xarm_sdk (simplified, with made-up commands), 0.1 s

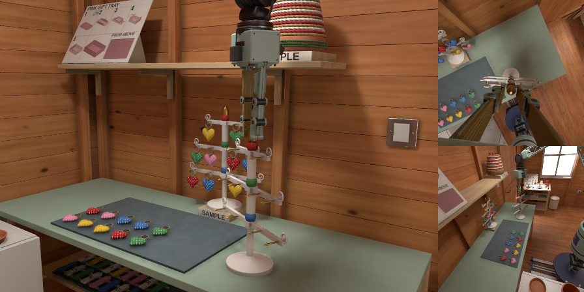R 802 -215 377, 0 0 -100, -55 -84 0, 35. Base. Camera -80 -737 510, 80 57 -17, 58 -81 1
arm.set_servo_cartesian([802.2, -215.5, 376.6, -179.9, 0.0, -33.2])
arm.set_gripper_position(167)
base.move(0.0, 0.0, 0.0)

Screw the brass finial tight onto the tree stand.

arm.set_servo_cartesian([802.2, -215.4, 376.6, -179.9, 0.0, -33.6])
arm.set_gripper_position(80)
